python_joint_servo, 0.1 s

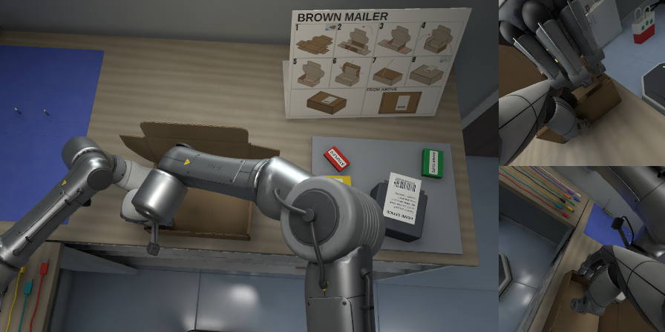R joints 94 20 -112 77 -70 31 166, 547 104 978, -1 -26 -97, 18 95 -25, 49, tips 13 18 134, 25 84 135, 6 83 135, -11 84 132. L joints 39 32 -39 84 79 -74 -57, 622 138 892, -1 0 -100, 7 100 0, 3, tips 17 -42 132, 19 -62 134, 6 -61 134, -11 -61 130. Torso joints 872. Base. Camera 378 -117 1882, 33 2 -94, 6 -100 0
right.servo_j([1.642, 0.347, -1.963, 1.350, -1.229, 0.535, 2.899])
right.gripper.move(0.049)
right.move_thumb(0.013, 0.018, 0.134)
right.move_index(0.025, 0.084, 0.135)
right.move_middle(0.006, 0.083, 0.135)
right.move_ring(-0.011, 0.084, 0.132)
left.servo_j([0.672, 0.562, -0.685, 1.469, 1.386, -1.296, -1.000])
left.gripper.move(0.003)
left.move_thumb(0.017, -0.042, 0.132)
left.move_index(0.019, -0.062, 0.134)
left.move_middle(0.006, -0.061, 0.134)
left.move_ring(-0.011, -0.061, 0.130)
torso.move(0.872)
base.move(0.000, 0.000, 0.000)

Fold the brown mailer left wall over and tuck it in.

right.servo_j([1.639, 0.346, -1.961, 1.347, -1.227, 0.538, 2.891])
right.gripper.move(0.050)
right.move_thumb(0.014, 0.018, 0.134)
right.move_middle(0.006, 0.084, 0.135)
left.servo_j([0.672, 0.561, -0.685, 1.468, 1.386, -1.295, -1.000])
left.gripper.move(0.000)
left.move_thumb(0.013, -0.076, 0.114)
left.move_index(0.021, -0.038, 0.123)
left.move_middle(0.006, -0.053, 0.130)
left.move_ring(-0.011, -0.058, 0.129)
